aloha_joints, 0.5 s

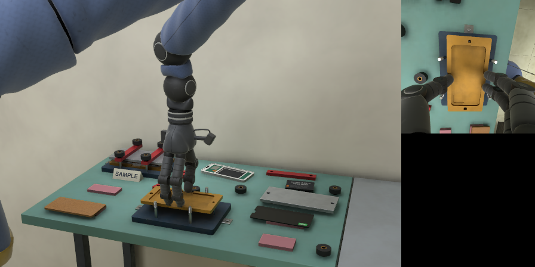R joints 113 14 -127 115 -55 11 -22, 630 -7 866, -5 -3 -100, -88 -47 6, 64, tips 0 -43 176, 15 43 178, -15 43 178. Torso joints 668. Base. Camera -56 -875 1376, 62 72 -31, 75 -66 -2
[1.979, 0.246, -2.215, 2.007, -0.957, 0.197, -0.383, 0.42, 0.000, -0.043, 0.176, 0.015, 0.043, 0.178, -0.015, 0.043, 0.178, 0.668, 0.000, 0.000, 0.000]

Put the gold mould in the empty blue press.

[1.960, 0.242, -2.222, 1.999, -0.953, 0.181, -0.387, 0.33, 0.000, -0.027, 0.173, 0.015, 0.031, 0.176, -0.015, 0.031, 0.176, 0.668, 0.000, 0.000, 0.000]
